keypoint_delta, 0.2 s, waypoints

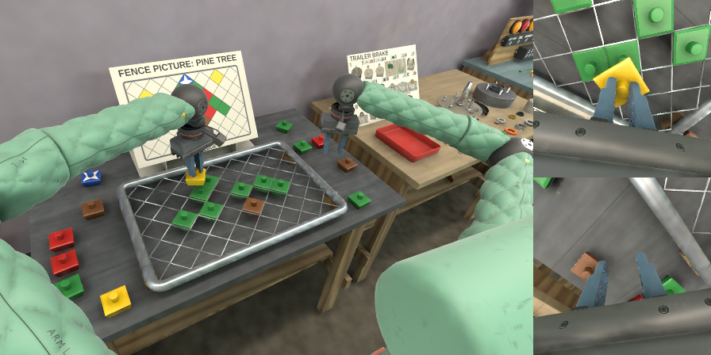R 259 604 862, 0 100 -1, -100 0 -1, 36. L -158 588 699, 0 100 -1, -63 0 -78, 16. Base. Camera 710, 5 65 76, 100 -7 0

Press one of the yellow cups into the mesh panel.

R538501517500500497500501506 L537501536508500515490499488 B500500500
